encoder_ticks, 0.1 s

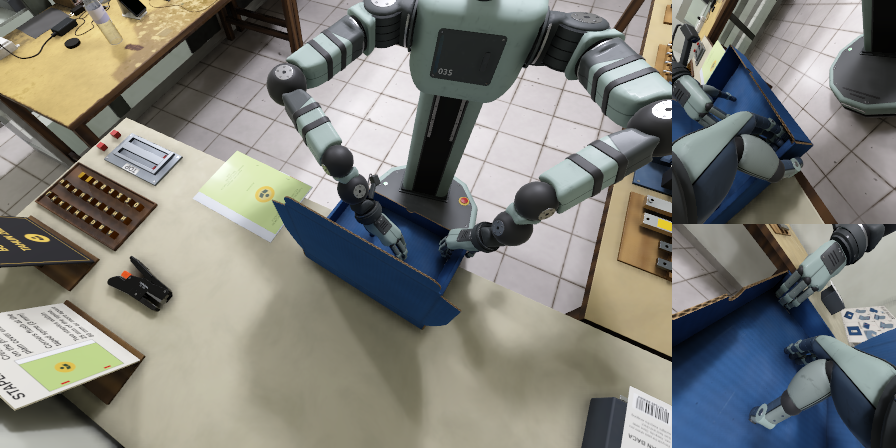R joints 85 38 81 94 40 -3 -104, 508 -71 813, 3 1 -100, 35 94 2, 81, tips 13 -8 102, 17 89 104, 3 91 105, -10 90 102. L joints 101 28 63 88 49 -25 -127, 483 111 823, 6 24 -97, 20 95 24, 28, tips 13 -24 104, 17 -64 105, 3 -65 105, -10 -65 102. Torso joints 689. Base. Camera 887 -30 1606, -44 -21 -87, -31 95 -6
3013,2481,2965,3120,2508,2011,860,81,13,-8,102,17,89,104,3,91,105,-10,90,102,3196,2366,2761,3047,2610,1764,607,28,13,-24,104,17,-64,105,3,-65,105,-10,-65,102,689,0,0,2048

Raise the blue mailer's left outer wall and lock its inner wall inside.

3006,2461,2947,3096,2529,2012,860,70,14,-6,103,17,89,104,4,69,108,-10,90,102,3194,2363,2760,3039,2609,1761,605,11,13,-26,103,17,-58,104,3,-61,104,-10,-63,102,688,0,0,2048
